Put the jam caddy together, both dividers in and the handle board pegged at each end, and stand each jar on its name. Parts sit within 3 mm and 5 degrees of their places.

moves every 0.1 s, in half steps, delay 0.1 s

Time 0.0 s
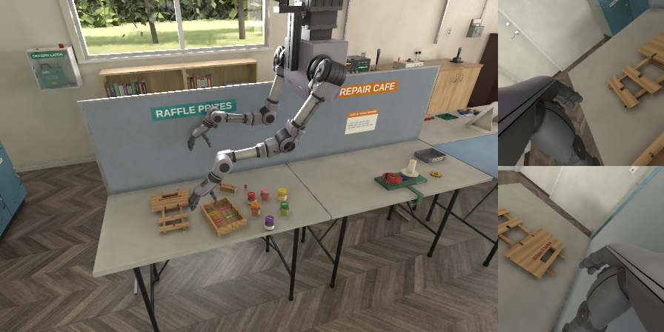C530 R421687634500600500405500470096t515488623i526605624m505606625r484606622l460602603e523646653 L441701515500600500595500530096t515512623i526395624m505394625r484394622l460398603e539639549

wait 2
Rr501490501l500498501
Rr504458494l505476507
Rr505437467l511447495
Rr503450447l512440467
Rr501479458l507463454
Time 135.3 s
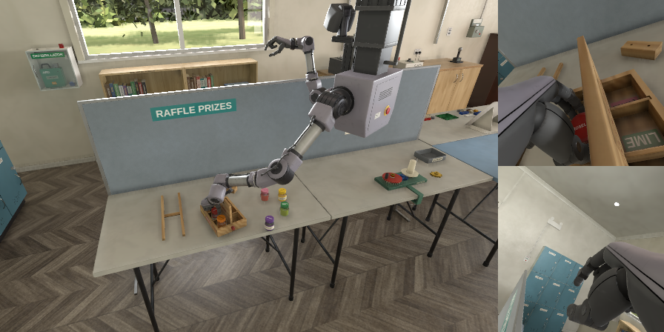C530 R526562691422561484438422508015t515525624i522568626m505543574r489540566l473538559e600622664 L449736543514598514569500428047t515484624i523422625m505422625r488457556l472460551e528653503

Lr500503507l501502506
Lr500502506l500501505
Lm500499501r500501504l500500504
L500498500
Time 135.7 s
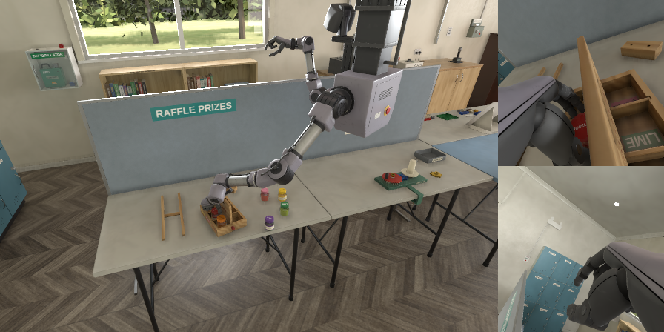C530 R526562691422561484438422508015t515525624i522568626m505543574r489540566l473538559e600622664 L449736543514598514569500428058t515490624i524417625m505417625r489460564l473462558e528653503

L500484500
L499466499r500500501
L496452496
L491442498500502500500
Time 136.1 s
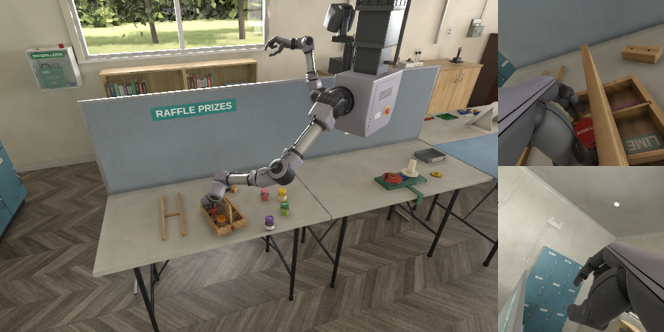C530 R526562691422561484438422508015t515525624i522568626m505543574r489540566l473538559e600622664 L448729542514598514569500428058t515490624i524417625m505416626r489460566l473462559e529650497

L488424516501510499500
L489414539501518499500
L501410564500528500500
L520420576500534500500
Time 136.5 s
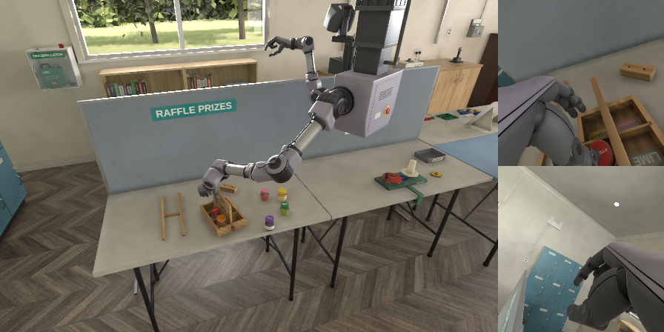C530 R525562691422561484438422508015t515525624i522568626m505543574r489540566l473538559e600622664 L447712550516598512559500420058t515490624i524417625m505416626r489460566l473462559e525643494

L549442583501540499500
L574468582501542499500
L594496572501538499500
L605514561500534497500
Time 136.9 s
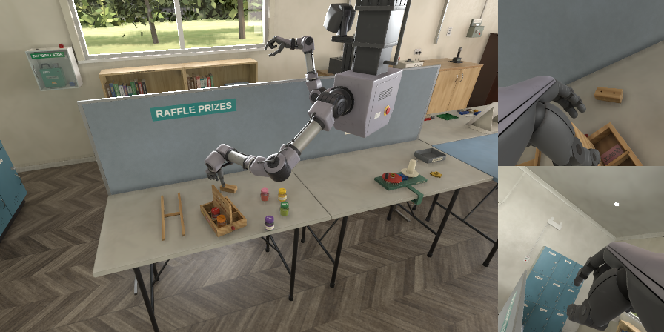C530 R525562691422561484438422508015t515525624i522568626m505543574r489540566l473538559e600622664 L462704567519598507533500406058t515490624i524417625m505416626r489460566l473462559e525645495

L608526550500532497500
L608532545501528499500
L609534538501524499500
L613536533501524499500
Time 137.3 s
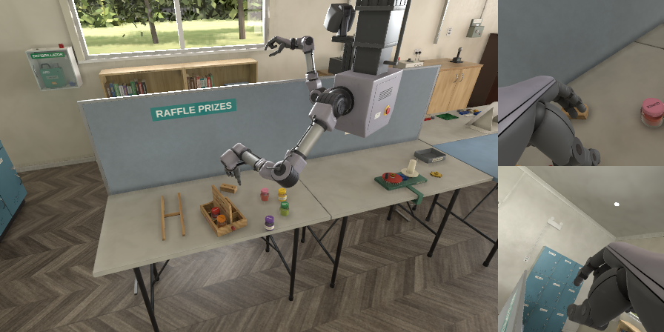C530 R526562691422561484438422508015t515525624i522568626m505543574r489540566l473538559e600622664 L486710576520598502512500401058t515490624i524417625m505416626r489460566l473462559e535654495

L615536532500524500500
L612532529500522500500
L616532527501520499500
L614530523500520497500
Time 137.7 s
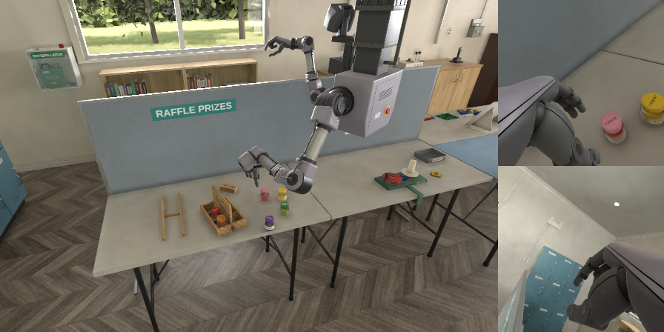C530 R526562691422561484438422508015t515525624i522568626m505543574r489540566l473538559e600622664 L511718583520598499495500400058t515490624i524417625m505416626r489460566l473462559e552666499

L614528523499520499500
L610526522500518500500
L600524518501516499500
L583524513499514499500
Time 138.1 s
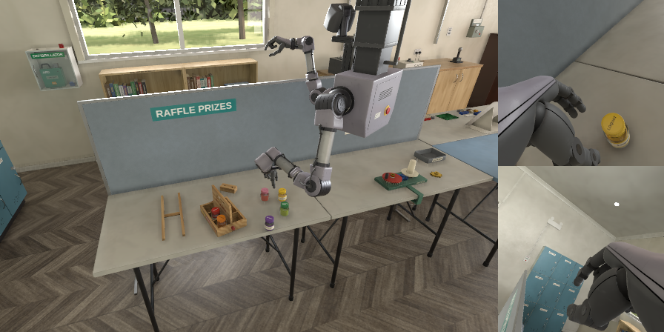C530 R526562691422561484437422508015t515525624i522568626m505543574r489540566l473538559e600622664 L535723587520598497482500402058t515490624i524417625m505416626r489460566l473462559e575675508

L549530509499508499500
L520534505
L503522500
hold
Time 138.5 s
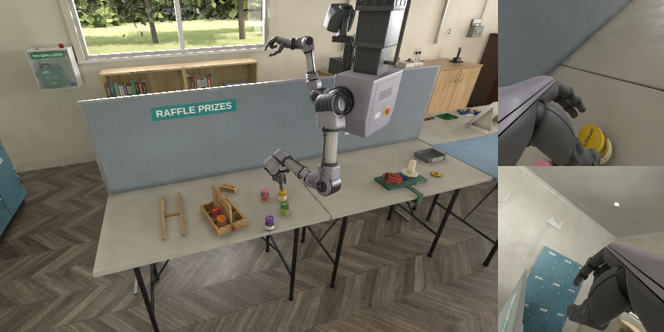C530 R526562691422561484438422508015t515525624i522568626m505543574r489540566l473538559e600622664 L542729588521598495478500402058t515490624i524417625m505416626r489460566l473462559e583677513

hold
L499500499
L499504499t500498500i500502500m500502500
L499518501t500495500i499505500m500506500
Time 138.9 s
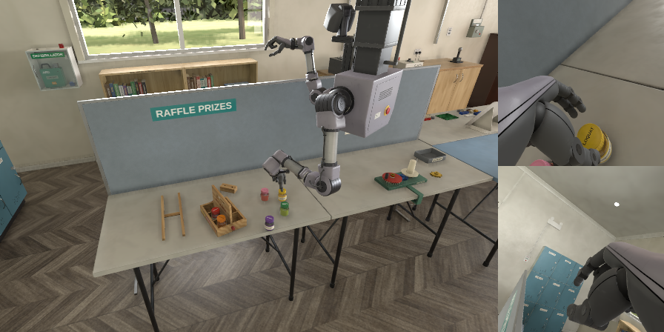C530 R526562691422561484438422508015t515525624i522568626m505543574r489540566l473538559e600622664 L542730588521598495478500402058t515490624i524417625m505417626r489460566l473462559e583677513

L497532503501500501500t500491500i499509500m500509500
L499538501t500489500i499510500m500510500
L500532500t500491500i500505500m500506500
L500518500t500502500i500505500m500505500
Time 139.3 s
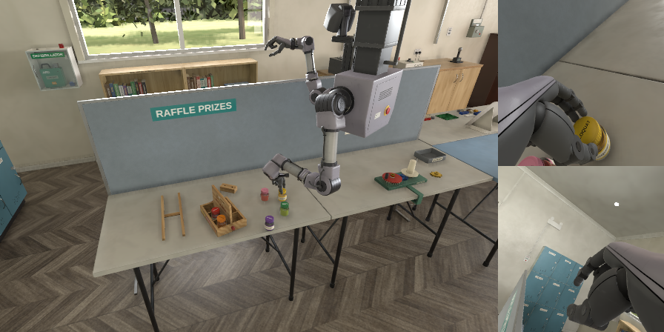C530 R526562691422561484438422508015t515525624i522568626m505543574r489540566l473538559e600622664 L542737588520598496478500402040t515481625i523426625m505427626r489460566l473462559e583677515

Lt500496499i500503500m500503499
Lt500488498i500506499m500505498r500500497l500500498
Lt501481496i500507498m500506497
Lm500506498r500500497l500500497
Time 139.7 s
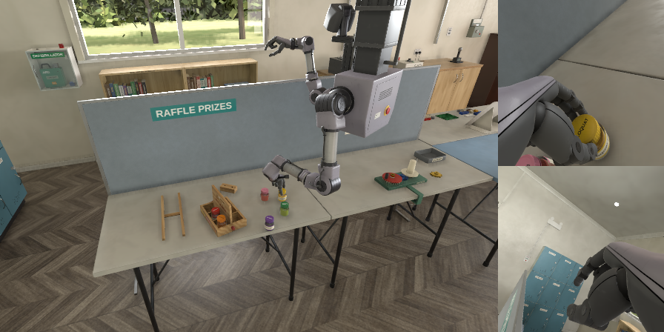C530 R526562691422561484438422508015t515525624i522568626m505543574r489540566l473538559e600622664 L541738588520598496478500402038t515481624i523428625m505428625r489460564l473462558e583677515

L501498501t502481496i499509498m500508498r500500497
L500480500t502482496l500500498
L496456502r500500497l500500498
L480430501497498500500
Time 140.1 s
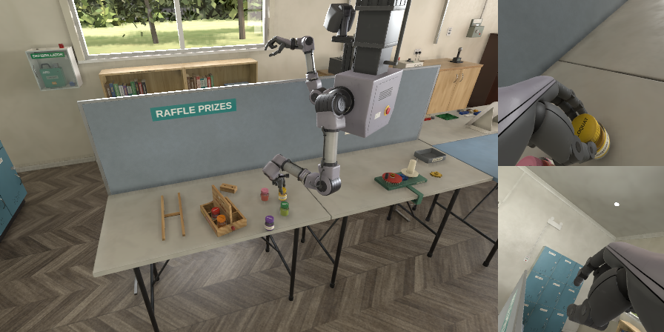C530 R526562691422561484438422508015t515525624i522568626m505543574r489540566l473538559e600622664 L541733588520598496478500402037t515480624i523428625m505428625r489460560l473462555e583677514

L465414500497494500500r500499497l500499498
L449414502497490497500
L439418501497488497500t502483497r500499498l500499498
L425414502496486499500
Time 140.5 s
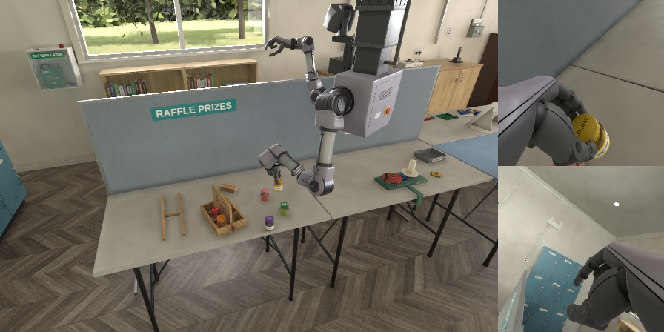C530 R526562691422561484438422508015t515525624i522568626m505543574r489540566l473538559e600622664 L531715588521598495485498401037t515480624i523428625m505428625r488459557l473461553e569674508

L412410501496484499500
L405410500496484499500r500499499l500499499
L404414499496482499500
L402422497496480499500
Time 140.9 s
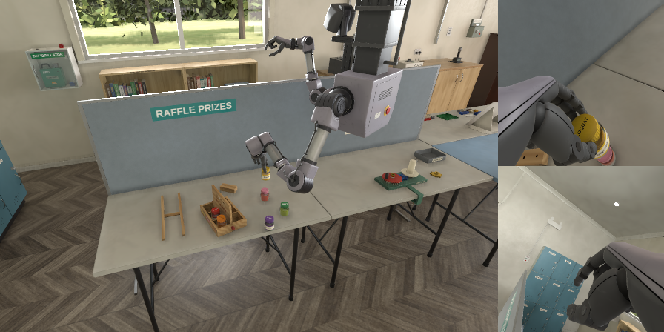C530 R525562691422561484438422508015t515525624i522568626m505543574r489540566l473538559e600622664 L512696589523597494497494400037t515480624i523428625m505428625r488458556l472460551e544664503

L395424496496480499500
L391430495497480500500
L391438492497478500500
L388446487497476500500
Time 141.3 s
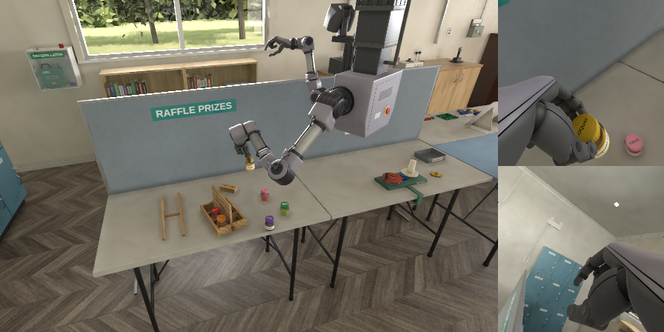C530 R526562691422561484438422508015t515525624i522568626m505543574r489540566l473538559e600622664 L488680587524597495513492401037t515480624i523428625m505428625r488458556l472460551e526651503

L382454484499474501500
L379468478497470503500
L378484473497468503500
L384506464499468504500
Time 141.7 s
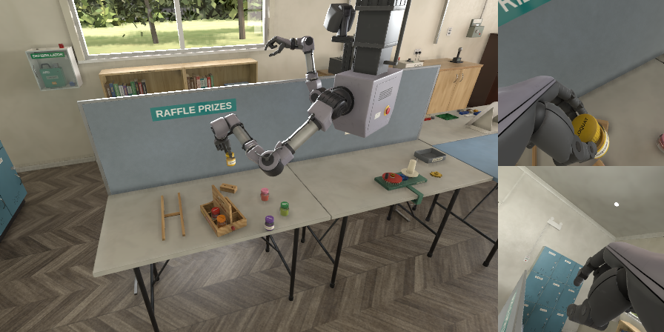C530 R526562691422561484438422508015t515525624i522568626m505543574r489540566l473538559e600622664 L462673583525597499534490406037t515480624i523428625m505428625r488458556l472460551e517645510

L389528455500464506500
L407558447502462507500
L425582442502464507500
L446600440503466508500
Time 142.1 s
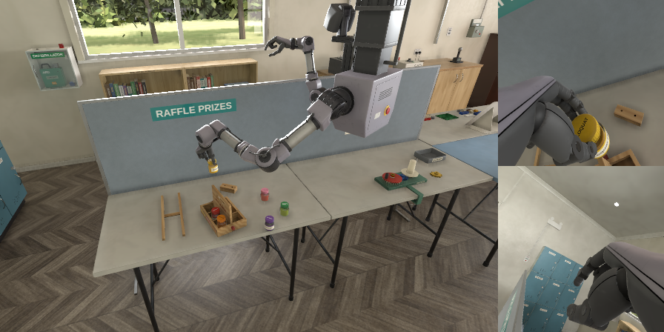C530 R526562691422561484438422508015t515525624i522568626m505543574r489540566l473538559e600622664 L441684573521598507558493419037t515480624i523428625m505428625r488458556l472460551e515644512

L465610441505470507500
L482618440503472506500
L495618444503476506500
L507608460503480506500
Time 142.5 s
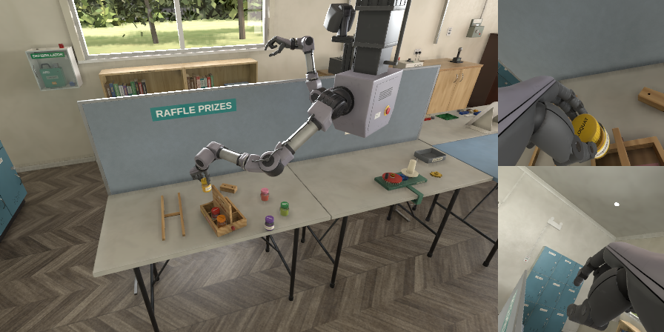C530 R526562691422561484438422508015t515525624i522568626m505543574r489540566l473538559e600622664 L435708560516598514574498433037t515480624i523428625m505428625r488458556l472460551e521649509

L515590478502486504500
L521570495
L522546506500498503500
L513522507
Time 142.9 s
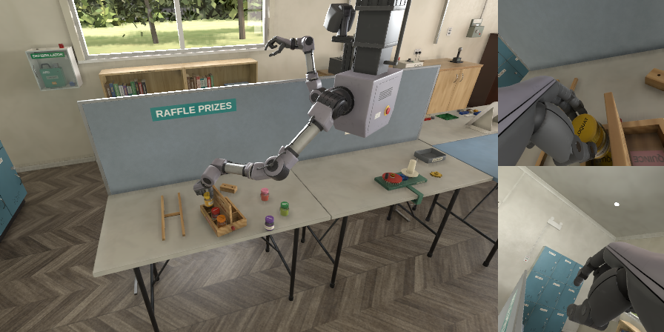C530 R526562691422561484438422508015t515525624i522568626m505543574r489540566l473538559e600622664 L439723558513598516578500438037t515480624i523428625m505428625r488458556l472460551e525654511

L506506503
hold
hold
L501516499
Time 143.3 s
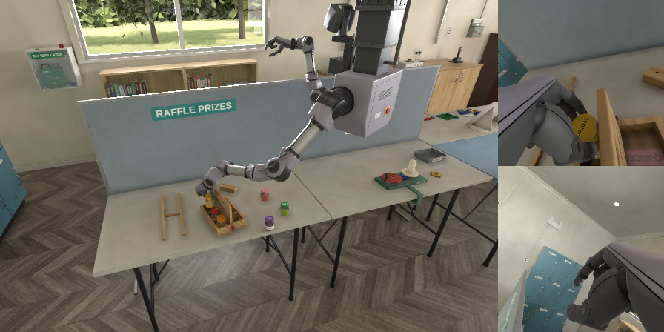C530 R526562691422561484438422508015t515525624i522568626m505543574r489540566l473538559e600622664 L439724559512598516579501438037t515480624i523428625m505428625r488458556l472460551e526655510

L500532497497500500500
L500542500
L499542501500500500500
L500536500
